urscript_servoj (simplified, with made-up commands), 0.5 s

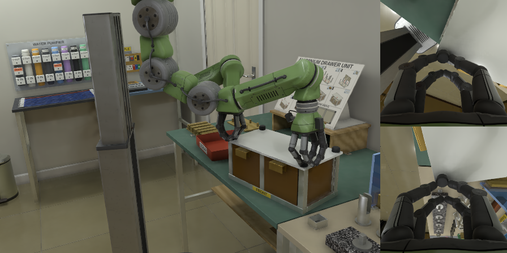R joints 22 -1 51 61 127 133 83, 507 -392 184, 5 -10 -99, 91 42 0, 19, tips 17 -19 145, 18 16 146, -18 8 146, -18 -7 146. L joints -50 -16 54 75 129 145 -40, 313 -116 177, -6 -9 -99, 83 -56 0, 18, tips 19 15 145, 18 -19 145, -18 -5 145, -18 4 145. Torso joints 848. Base. Camera 130 -1343 621, 3 95 -30, 100 -5 -6
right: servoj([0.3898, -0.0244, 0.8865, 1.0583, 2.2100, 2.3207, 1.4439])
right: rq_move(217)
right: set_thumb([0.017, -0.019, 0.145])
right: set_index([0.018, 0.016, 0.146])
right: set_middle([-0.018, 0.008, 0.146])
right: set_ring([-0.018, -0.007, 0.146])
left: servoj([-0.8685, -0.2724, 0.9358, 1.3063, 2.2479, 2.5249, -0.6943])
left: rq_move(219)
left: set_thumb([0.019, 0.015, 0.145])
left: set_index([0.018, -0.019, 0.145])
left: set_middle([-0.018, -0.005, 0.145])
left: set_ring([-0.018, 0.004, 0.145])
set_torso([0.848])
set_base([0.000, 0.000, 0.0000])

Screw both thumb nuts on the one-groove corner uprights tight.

right: servoj([0.3925, -0.0258, 0.8907, 1.0415, 2.2425, 2.2950, 1.3056])
right: rq_move(188)
right: set_thumb([0.019, -0.025, 0.146])
right: set_index([0.018, 0.024, 0.147])
right: set_middle([-0.018, 0.022, 0.147])
right: set_ring([-0.018, -0.022, 0.147])
left: servoj([-0.8694, -0.2708, 0.9369, 1.3043, 2.2491, 2.5242, -0.7011])
left: rq_move(249)
left: set_thumb([0.017, -0.016, 0.127])
left: set_index([0.021, 0.027, 0.114])
left: set_middle([-0.018, 0.037, 0.109])
left: set_ring([-0.018, -0.036, 0.110])
set_base([0.000, 0.000, -0.0005])
